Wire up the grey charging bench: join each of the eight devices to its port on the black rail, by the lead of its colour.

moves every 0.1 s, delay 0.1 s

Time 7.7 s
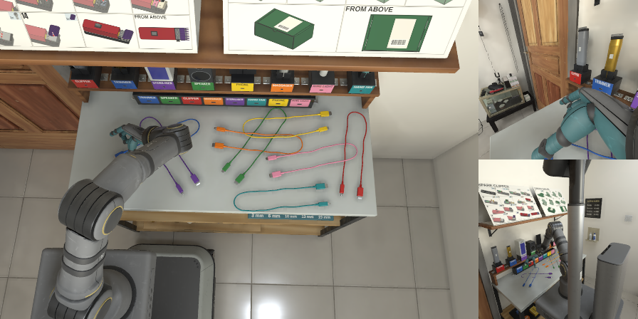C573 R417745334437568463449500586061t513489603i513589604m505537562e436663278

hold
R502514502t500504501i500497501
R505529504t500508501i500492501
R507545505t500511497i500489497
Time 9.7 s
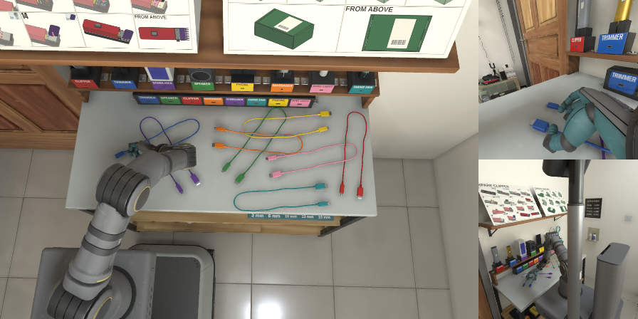C573 R415780332436568464450500587016t514519590i514560592m505537562e442683291

R490516493
R494514496
R497510498500501499500
hold
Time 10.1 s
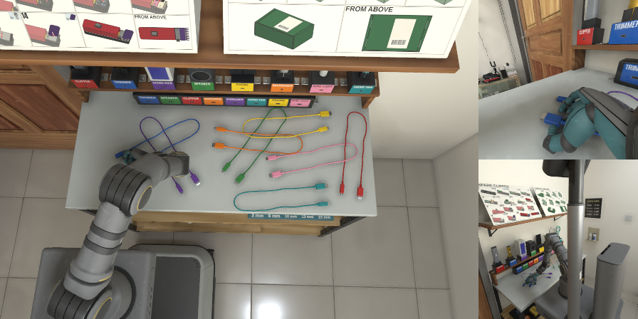C573 R411785330436568464450500587017t514519590i514560592m505537562e443686292

hold
hold
R500503499t500505500i500496500
R500504499
Ri500496500
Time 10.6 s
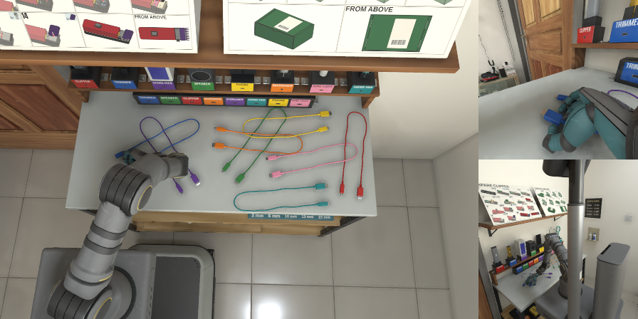C573 R411786330437569465451500587013t515522590i514558591m506537561e443686292

Ri500496501
Ri500496501
Rt499497501i500496501
Rt499497500i500496500
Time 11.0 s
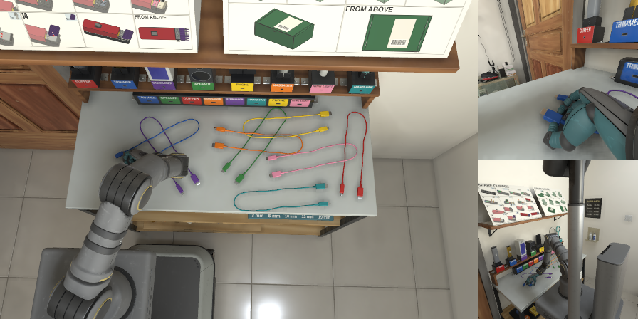C573 R411786330437569465451500587010t515523590i515554591m506537562e443686292

Ri500496500
Ri500496500
R500501498i500496501
R501487499i500496501
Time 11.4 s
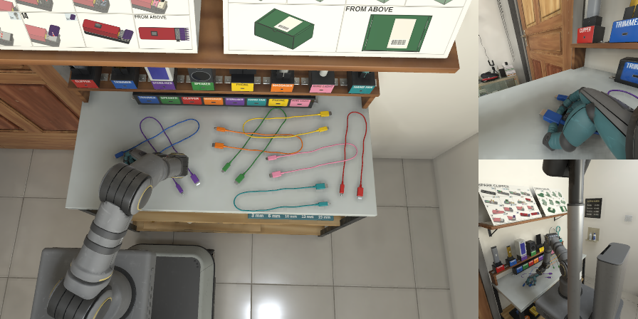C573 R411786330437569465451500587009t515521590i515550591m506537562e443686292

R501472500499502500500i500496501
R502465503500509501500i501495500
R502468504500517501500t500504499i501497498
R504474507500523500500t501513496i502490493m500500498
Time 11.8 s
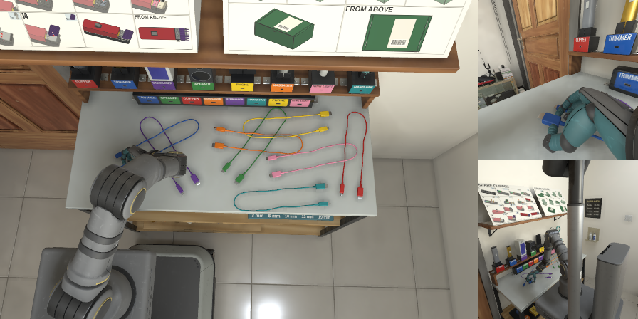C573 R411775331433569471461500592009t514520590i516546592m506537562e441676287

R504478510500524500500t502520492i503485488m500500497
R505481512500524500500t502520490i503482485
R506483513500524501500t502521489i502479484m500500497
R506485514500524501500i504478484m500500497
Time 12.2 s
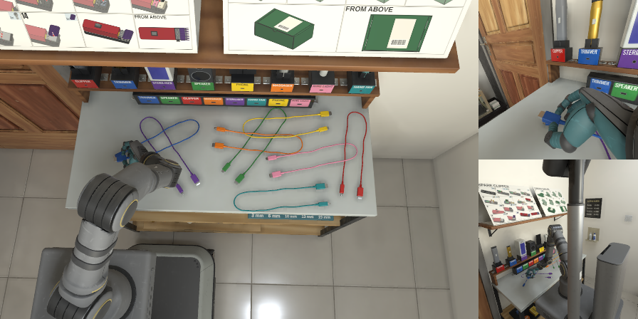C573 R413768336427569494492500600006t515524591i516548593m506537559e440667280

R507487515500525500500t502521487
R507490515500525500500i505478482m500500497
R507492515500524500500
R508494516500524500500
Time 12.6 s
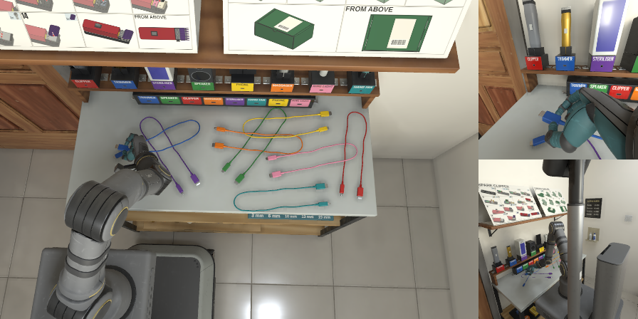C573 R415763342429568517524500597006t515524592i515548593m506537555e437662277

R509495517500524500500i505478483m500500498
R509497516500525500500
R509499516500525500500
R509501516500525500500i505478482m500501499
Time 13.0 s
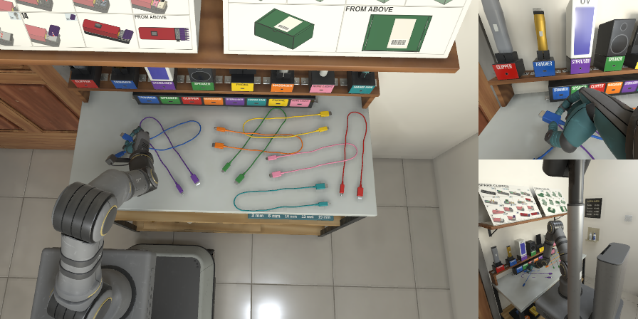C573 R419762349438568539553500585006t515524592i515548594m506537554e433661277

R509503517500525500500
R508505517500525500500
R506506517500525500500
R506508516500525499500
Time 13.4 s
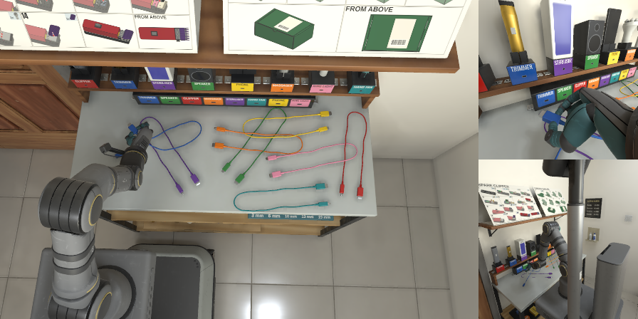C573 R422764356453568556577501564006t515524592i515548594m506538553e425662280

R505510517500525499500
R505512516500525500500
R504513517500525500500
R503514517500525500500
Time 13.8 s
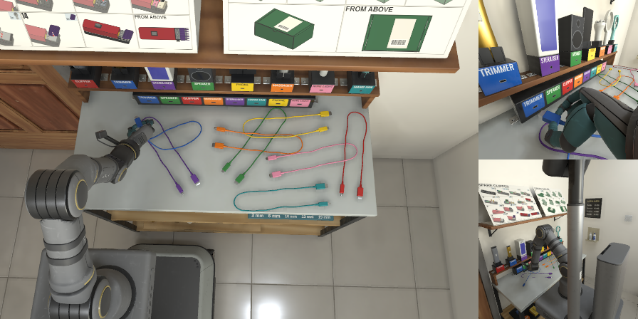C573 R424768363473568568593501536006t515524592i515548594m506538553e416667286

R502515517500525500500
R502515516500523500500
R503515515500521500500
R503515514500516500500
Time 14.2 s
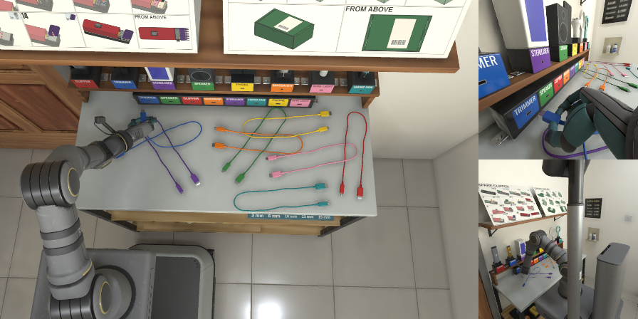C573 R426774369495568573600501507006t515524592i515548594m506538553e409676293

R502514513500510500500
R501509509500505500500
hold
hold
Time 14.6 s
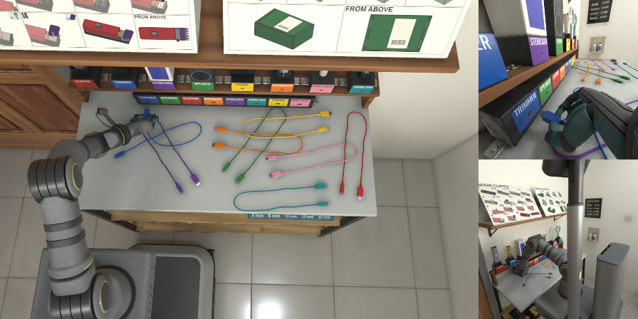C573 R426778373502569573600501497006t515524592i515548594m506538553e408682296

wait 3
R501499500
R502499500
hold
hold
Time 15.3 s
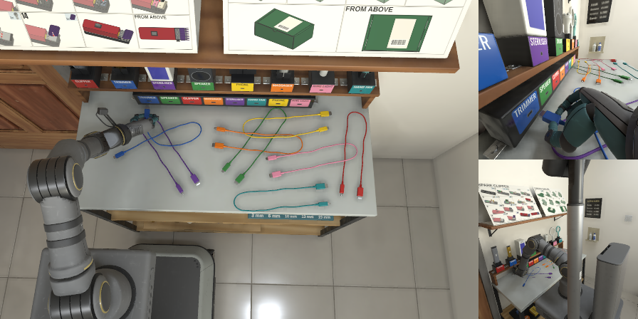C573 R427778373502568573600500497006t515524592i515548594m506538553e408682296

hold
R501500504495499498500
R501501508491499496500
R501502510489498495500
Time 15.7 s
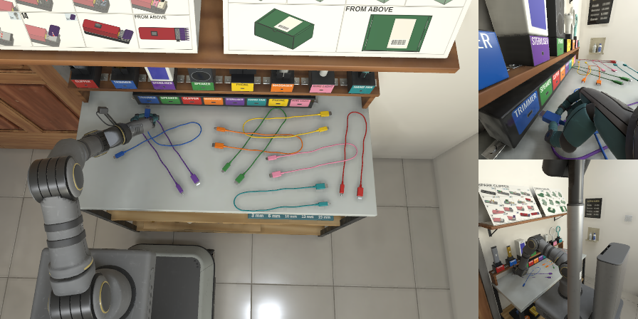C573 R427778374503572569600498498006t515524592i515548594m506538553e409683296

R502502509490498496500
R502500508493499497500
R501500507
R500499505
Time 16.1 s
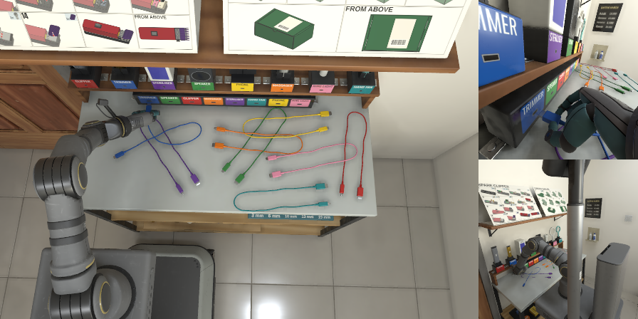C573 R427779377505579562600493500006t515524592i515548594m506538553e410685297

R501499503
hold
hold
R500500500
hold
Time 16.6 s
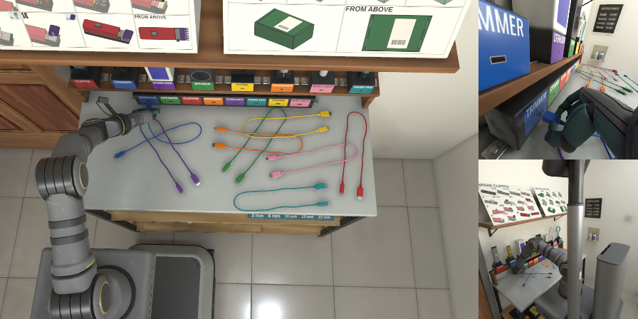C573 R427779378505578562600493500006t515524592i515548594m506538553e410685297

hold
hold
R500500500
R499501500499499500500
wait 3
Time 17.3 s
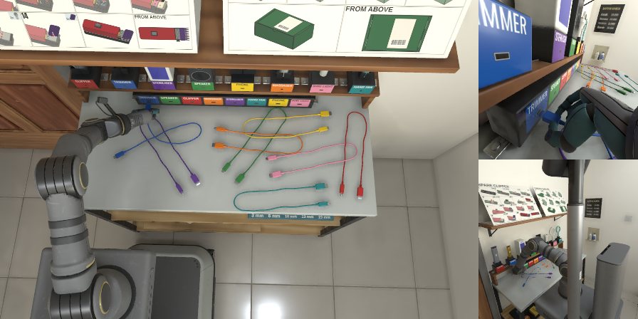C573 R427779378505579561600493501006t515524592i515548594m506538553e410686298

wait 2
R501499500
R502499500501501501500
hold
R501499501
hold
R500500502
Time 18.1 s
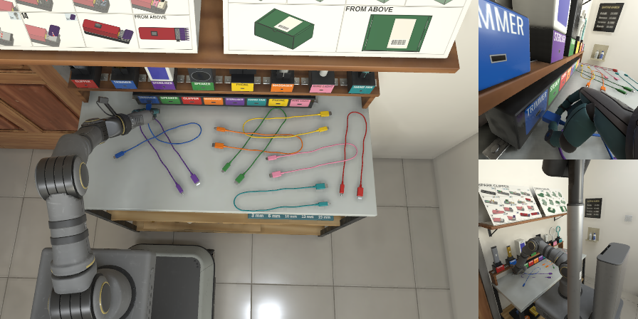C573 R427779378505578562600494500006t515524592i515548594m506538553e410686298

R500500502
R501500503
R501499503
R501499504
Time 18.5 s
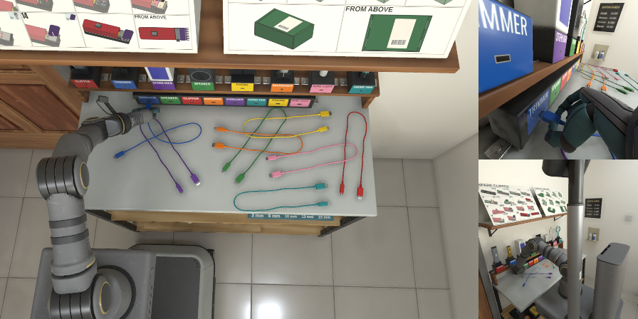C573 R427779379505579562600494500006t515524592i515548593m506538553e410686298

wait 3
Rt502522484i506476479
Rt502523484i506475478
hold
R501499502500499500500i506475479
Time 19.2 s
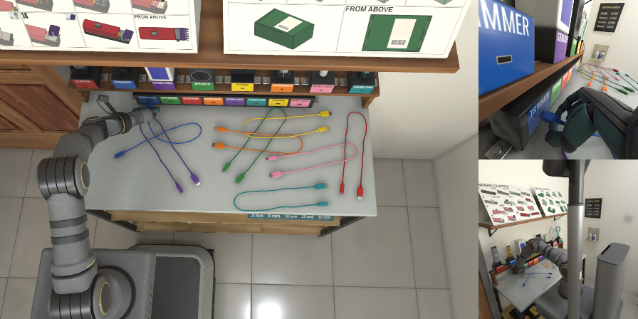C573 R427779379505579562600494500006t515524592i515549594m506538553e410686298

R502499504500493501500
R504499504500489503500
R503500504500490503500
R501500504500497501500
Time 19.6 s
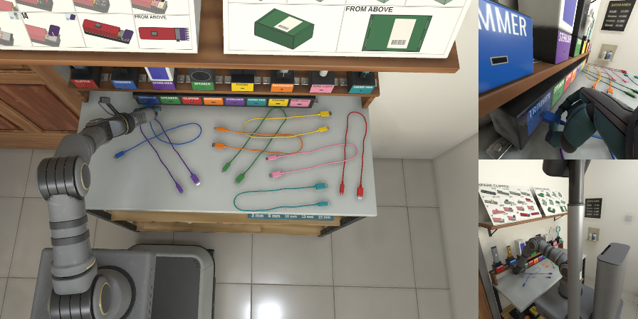C573 R428779379497579562599496510006t514525592i515549594m506538553e412684297

R496499505500511497500
R493499504500522494500
R493500503500519495500
R497501503500507498500
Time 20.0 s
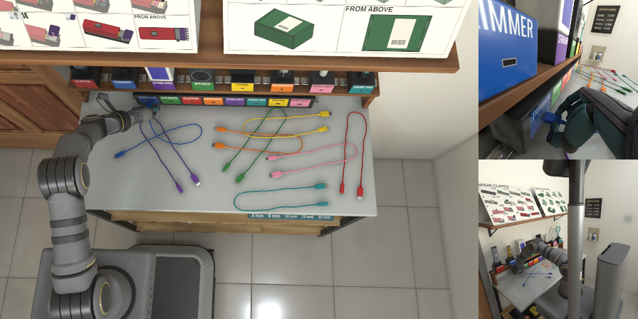C573 R427779380512578561599491491006t513525592i515549594m506538553e408690299

R503500504500490503500
R506500504500478506500
R505500504500481506500
R501500503500492503500
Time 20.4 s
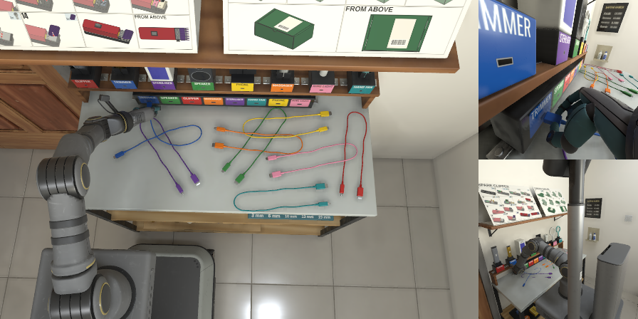C573 R428779380498578562600496509006t513525592i515549594m506538553e411685297

R496500504500510498500
R493500504500521494500
R493500504499519495500
R496501504499507498500
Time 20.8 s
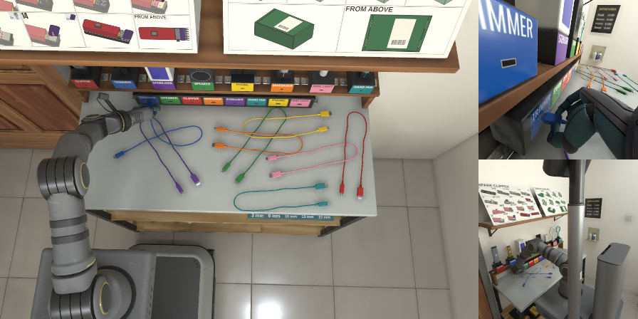C573 R427779380512578561599491491005t512526591i515550595m506538553e408690299

R501500505500490503500i506474477
R504500505501478506500
R504500505500481506500
R500500505499492503500
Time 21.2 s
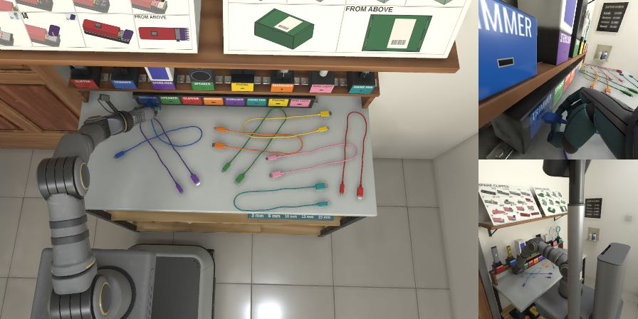C573 R428779381498578562600496508005t512526591i515550595m506538553e411685297

R496500505500509497500
R493499505500521494500
R493500504500518495500t506521486i506474476
hold
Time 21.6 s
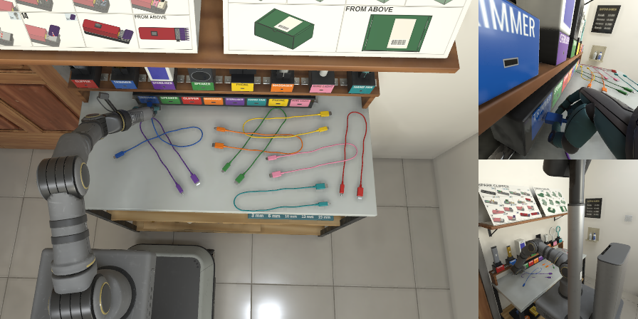C573 R427779381512578561599491491005t511527590i515550595m506538553e408690299

R499500505500496500500
R501500506500489502500
R501499506500490502500
hold
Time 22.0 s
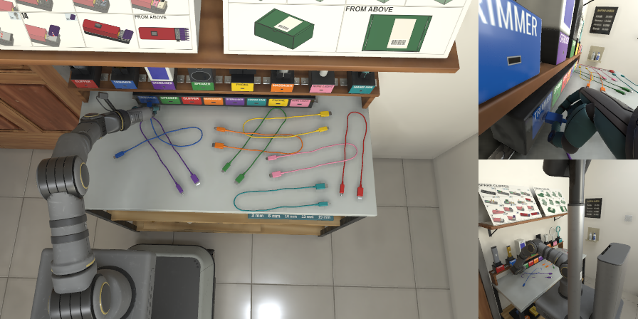C573 R427779381506579561600493499005t511527590i515550595m506538553e409688298

hold
Rt507520488i507474476
hold
R499500505500496501500
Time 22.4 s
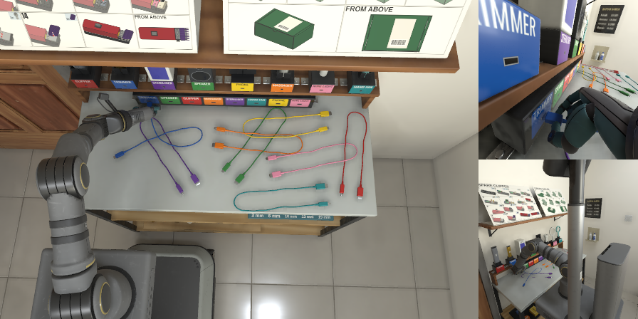C573 R427779381506579561600493500005t511526590i515550595m506538553e409688298

R500500505500489503500
R500500505500486504500
hold
R496499506500504499500
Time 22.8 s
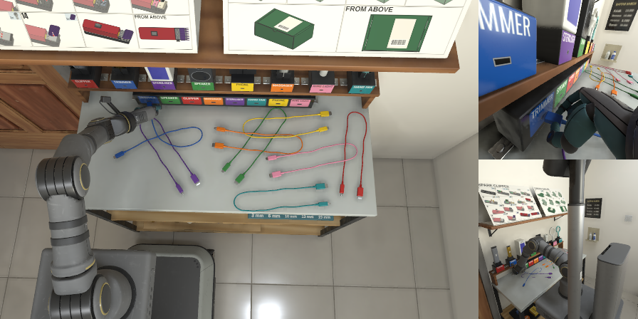C573 R428779381495579561599496512005t513525591i515550594m506538553e411685297

R493498507501521494500
R491499506500525493500t505522485i507475478
R492499505500517496500
R498500505500498500500
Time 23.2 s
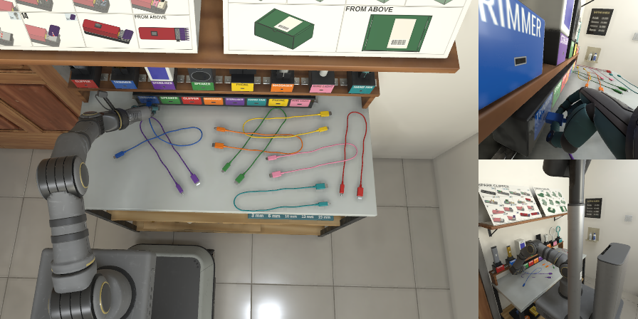C573 R426779381515578560599490488005t514526590i515550594m506538553e407692299

R504499505501479505500
R505498504500474507500
R502499503499483505500
R498499504500501500500
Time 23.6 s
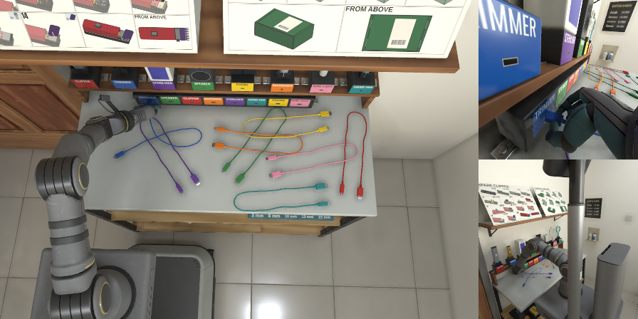C573 R427779381496579562599496512005t515525591i515549594m506538553e410685297

R495499505500520494500
R493499504500525493500
R494499504499517496500
R499499504500499501500
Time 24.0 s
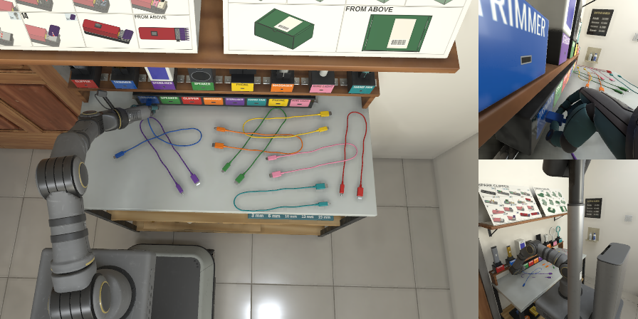C573 R426779382516578560599489488005t514526591i515550594m506538553e407693300

R504498504501479506500
R505499503501474507500
R503499503500483505500
R500498504500501500500
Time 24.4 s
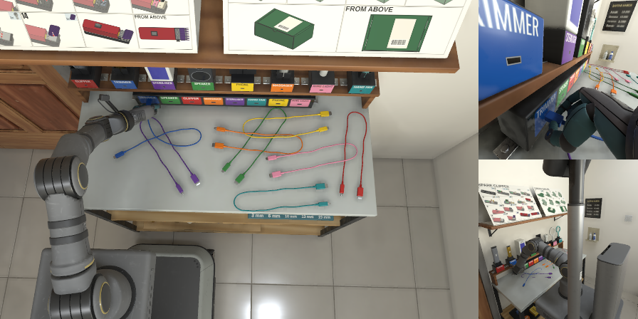C573 R427779382496578562599496512006t516525592i515549593m506538553e409686298

R496497505500520494500
R495498504500525493500
R496499503499517496500
R499499503500502500500
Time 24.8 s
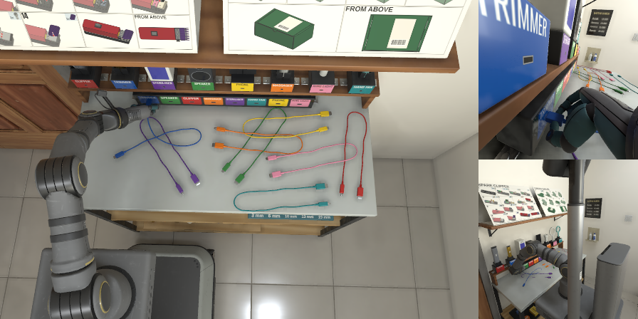C573 R426779382516578560599489488005t513526591i515550594m506538553e406693300

R501498503500490502500
R502499503500487503500
R501499503
hold
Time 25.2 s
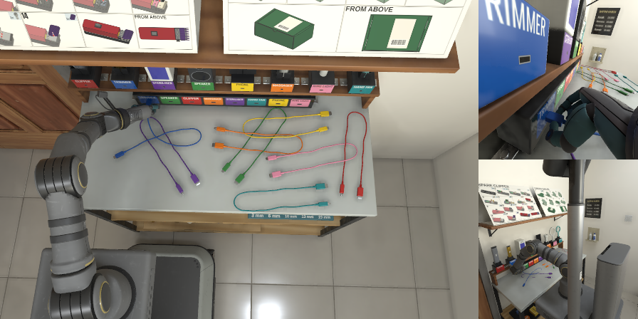C573 R427779382507579561600492499005t515526591i515549594m506538553e408689299

R500499503500499500500
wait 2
R500499501
R501499499
hold
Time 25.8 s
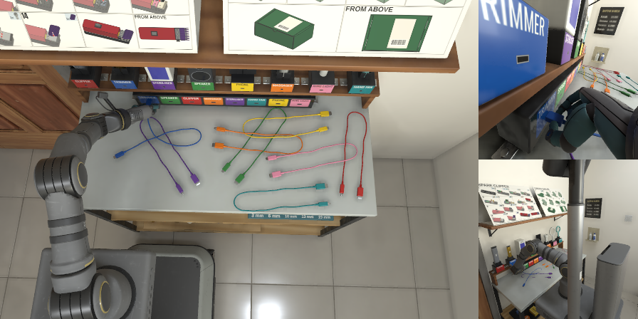C573 R427779382507579562600492500005t515526591i515549594m506538553e408689298

hold
R501499499
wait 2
Rt501513494i503485491
Rt499500500i500499500
Rt500499500i500501500
Rt500498500i500502500
